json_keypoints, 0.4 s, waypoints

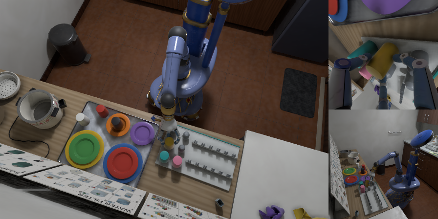R 593 152 77, 52 28 -81, -77 57 -29, 57, tips 0 -39 146, 29 17 145, -33 19 147. Base. Camera 851 232 1282, -32 -14 -94, -41 91 1
{"arm": {"points": [531.3, 118.8, 174.1, 622.8, 129.8, 88.0, 563.6, 174.0, 65.4], "thumb": [0.0, -38.7, 146.4], "index": [28.7, 16.6, 145.2], "middle": [-33.2, 18.7, 146.6]}, "base": [0.0, 0.0, 0.000]}

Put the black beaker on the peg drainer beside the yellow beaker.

{"arm": {"points": [531.5, 118.9, 193.5, 627.2, 126.8, 109.0, 559.5, 177.3, 83.2], "thumb": [0.0, -42.7, 146.4], "index": [35.7, 20.6, 146.2], "middle": [-37.2, 20.7, 146.6]}, "base": [-0.1, -0.1, 0.000]}
